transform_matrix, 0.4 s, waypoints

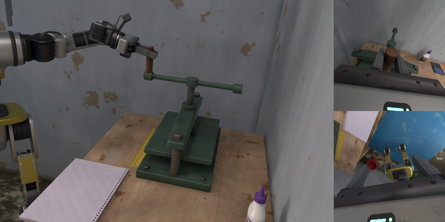R 339 30 482, 0 0 -100, 0 -100 0, 110. L 362 535 370, 60 75 -27, 78 -62 0, 25. Camera 1293 -5 624, -77 50 -40, 52 85 8
right matrix: 1.000 0.000 0.003 0.339 0.000 -1.000 0.002 0.030 0.003 -0.002 -1.000 0.482; gripper: 0.110
left matrix: 0.170 0.784 0.598 0.362 0.215 -0.621 0.754 0.535 0.962 0.000 -0.274 0.370; gripper: 0.025

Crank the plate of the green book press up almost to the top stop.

right matrix: 1.000 0.000 0.001 0.340 0.000 -1.000 0.002 0.030 0.001 -0.002 -1.000 0.481
left matrix: 0.201 0.685 0.701 0.462 0.187 -0.729 0.658 0.488 0.962 -0.001 -0.275 0.371; gripper: 0.014
